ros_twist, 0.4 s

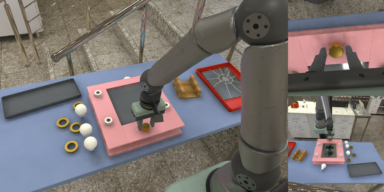R 369 146 952, 0 0 -100, 3 100 0, 41. Base. Camera -72 414 1626, 62 -34 -71, -41 -91 8

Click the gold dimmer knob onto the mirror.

twist: {linear: {x: 0.000, y: 0.000, z: -0.019}, angular: {x: 0.00, y: 0.00, z: 0.00}}
gripper: {position: 0.041}
cmd_vel: {linear: {x: 0.000, y: 0.000}, angular: {z: 0.000}}
